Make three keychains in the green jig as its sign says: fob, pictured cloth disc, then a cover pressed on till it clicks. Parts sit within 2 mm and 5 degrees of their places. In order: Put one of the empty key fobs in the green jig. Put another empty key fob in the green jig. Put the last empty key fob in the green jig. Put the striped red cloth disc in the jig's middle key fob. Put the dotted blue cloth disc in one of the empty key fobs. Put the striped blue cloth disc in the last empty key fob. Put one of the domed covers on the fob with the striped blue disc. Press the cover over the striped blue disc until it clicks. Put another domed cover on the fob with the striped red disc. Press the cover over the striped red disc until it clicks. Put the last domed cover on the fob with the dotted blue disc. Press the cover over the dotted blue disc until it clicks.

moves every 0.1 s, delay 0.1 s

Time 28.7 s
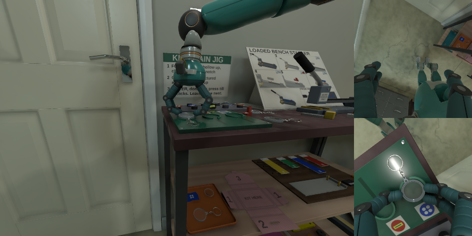C515 R512519332495599489406499534037t500472630i512527631m488526630e586444324 L418456249501600500583499555126t500575645i512426647m488426647e391421183 E462515

hold
hold
hold
hold
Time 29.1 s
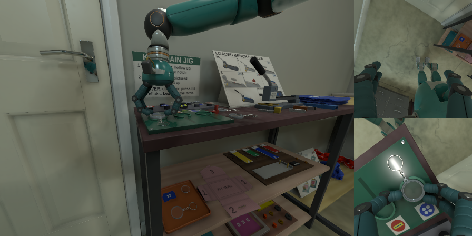C515 R484519332497599489401499514037t500472630i512527631m488526630e558443339 L409455231501600500570499571126t500575645i512426647m488426647e395421161 E454515

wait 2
Rt500504498i500496498m500498499
Rt500501500i500498500m500499500
Rt500499500i500501500m500501500
Rt500498500i500502500m500502500
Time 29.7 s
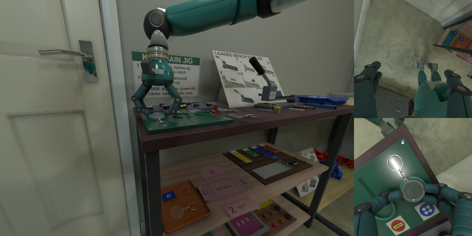C515 R484519332497599489401499514037t500472630i512527631m488526630e558443339 L409455231501600500570499571126t500575645i512426647m488426647e396421161 E454515

Rt500496500i500504500m500504500
Rt500494501i500505501m500506501
hold
hold
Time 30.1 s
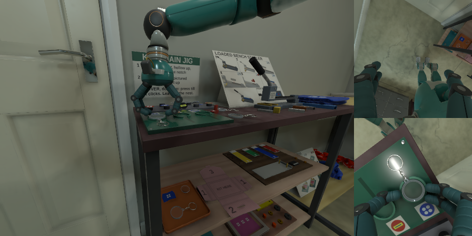C515 R484519332497599489401499514046t500468630i512531631m488530631e558443339 L409455231501600500570499571126t500575645i512426647m488426647e396421161 E454515

Rt500499500
Ri500501500
hold
hold
R499499500e498496499
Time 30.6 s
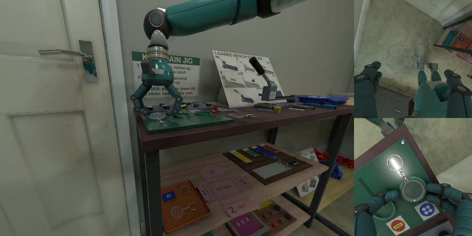C515 R484519332497599489401499514049t500466630i512532632m488532631e558443339 L409455231501600500570499571126t500575645i512426647m488426647e396421161 E454515

R499494500503500500500
R502488499506499499500
R512483500508493499500
R525482501508484499500
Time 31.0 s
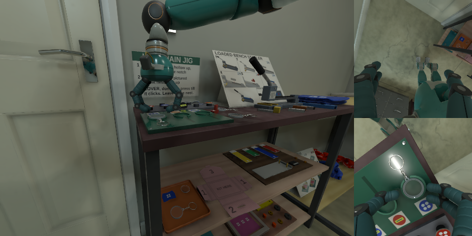C515 R488515334498600494401499512049t500466630i512533632m488532631e561441340 L412455233501600500570499571126t500575645i512426647m488426647e398421163 E454515

R542488502505473500500
R554496504502465500500
R559501506501461499500
R558501507500460499500
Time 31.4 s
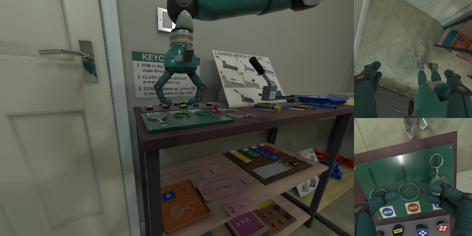C515 R507511336498600501404499471049t500466630i512533632m488532631e578443335 L412455233501600500570499571126t500575645i512426647m488426647e398421163 E454515

R555501508500460499500
R552501511500461499500e544516467
R549500513500460499500e537517468
R545501515500460499500e530516471
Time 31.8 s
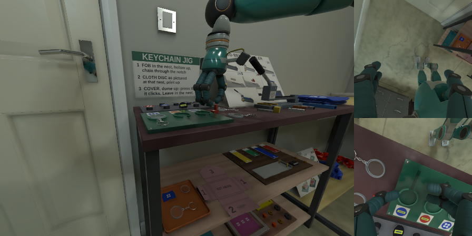C515 R530512340499600501437499423049t500466630i512533632m488532631e601449321 L412455233501600500570499571126t500575645i512426647m488426647e398421163 E454515

R542501515500463499500
R537503514500467499500
R528508511501475499500
R518512508501482499500
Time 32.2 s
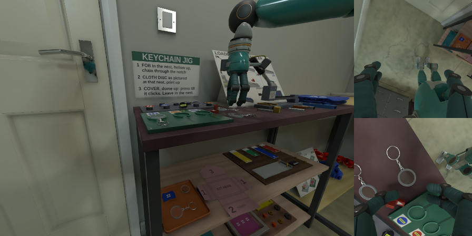C515 R547513346499600500483500402049t500466630i512533632m488532631e612454309 L412455233501600501570499571126t500575645i512426647m488426647e398421163 E454515

R509512504500490499500
R503510502
R500506500
hold
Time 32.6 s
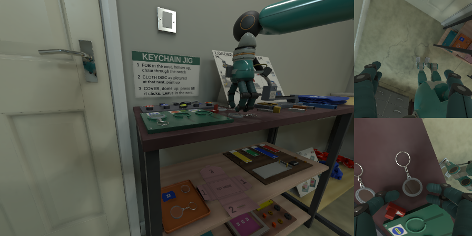C515 R551518347500600500495500400049t500466630i512533632m488532631e613454306 L412455233501600500570499571126t500575645i512426647m488426647e398421163 E454515

hold
R500500500
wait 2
R500504501
R499508501500501501500
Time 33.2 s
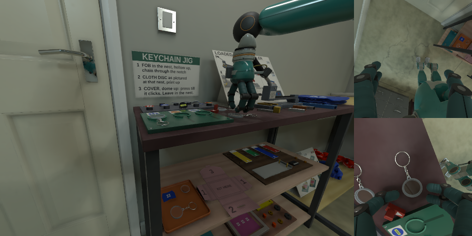C515 R551518347500600500495500400049t500466630i512533632m488532631e613454306 L412455233501600500570499571126t500575645i512426647m488426647e398421163 E454515

R499510501
R500509501500501500500
R500505501
R500502500500501500500
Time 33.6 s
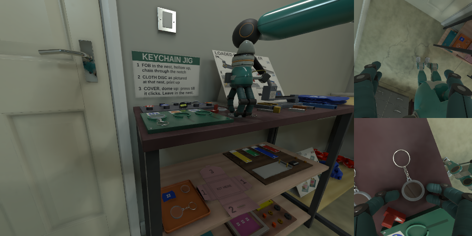C515 R550522348499600500493500400049t500466630i512533632m488532631e613454307 L412455233501600500570499571126t500575645i512426647m488426647e398421163 E454515

hold
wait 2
Rt500505499i500495499m500495499
hold
hold
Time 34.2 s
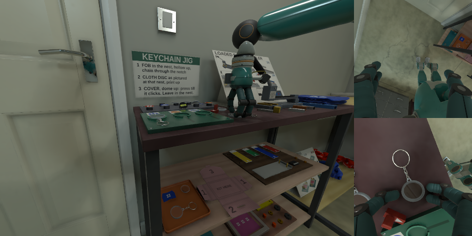C515 R550522348499600500493500400048t500467630i512532632m488531631e613454307 L412455233501600500570499571126t500575645i512426647m488426647e398421163 E454515

Rt500505500i500495500m500496500
Rt500504499i500498499m500498499
Rt500503500i500497500m500497500
Rt500502499i500498499m500498499
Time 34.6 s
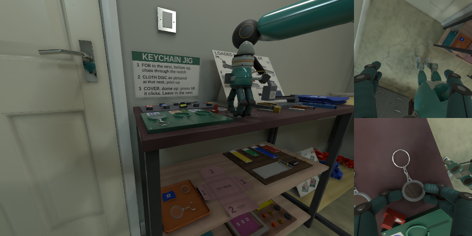C515 R550522348499600500493500400037t500472630i512527631m488527631e613454307 L412455233501600500570499571126t500575645i512426647m488426647e398421163 E454515

Rt500506497i500495498m500495498
Rt500508496i500493497m500493497
hold
Rt500508497m500493498
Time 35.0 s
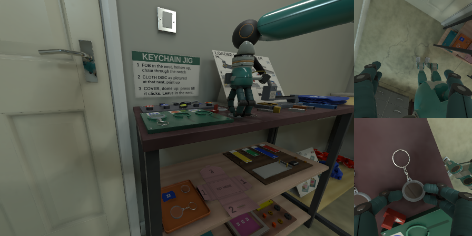C515 R550522348499600500493500400037t500472630i512527631m488527630e613454307 L412455233501600500570499571126t500575645i512426647m488426647e398421163 E454515

hold
Rt500507497i500494498m500494498
hold
hold
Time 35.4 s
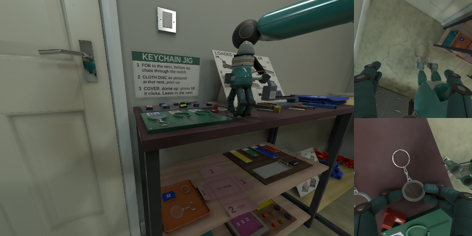C515 R550522348499600500493500400037t500472630i512526631m488526630e613454307 L412455233501600500570499571126t500575645i512426647m488426647e398421163 E454515

hold
R500496500t500506497i500495498m500495498e501504500
R500490500
R500480500
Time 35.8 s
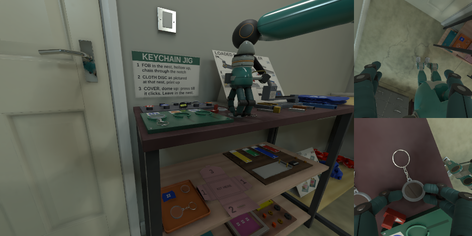C515 R550521348499600500493500400037t500472630i512526631m488526630e613454307 L412455233501600500570499571126t500575645i512426647m488426647e398421163 E454515

R500468500
R498460500500501500500
R496458498500504500500e496500505
R486467494500513500500e492498511
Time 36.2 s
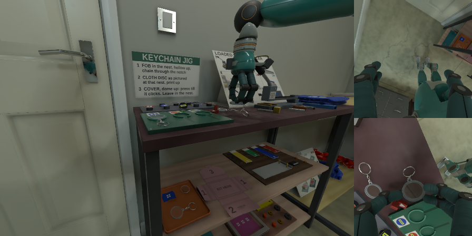C515 R547509346499600501493500400037t500472630i512526631m488526630e610454305 L409455231501600500570499571126t500575645i512426647m488426647e396421161 E454515

R471482488500527500500e485493519
R460494484499536500500e480488524
R456500482499539500500e477487526
R457502481500541500500
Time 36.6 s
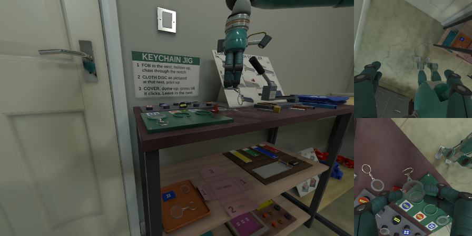C515 R540499343499600501459500409037t500472630i512526631m488526630e608452314 L412455233501600500570499571126t500575645i512426647m488426647e398421163 E454515

R457502480500541500500
R459502479500541501500
R460502477499541501500
R469505473499536501500
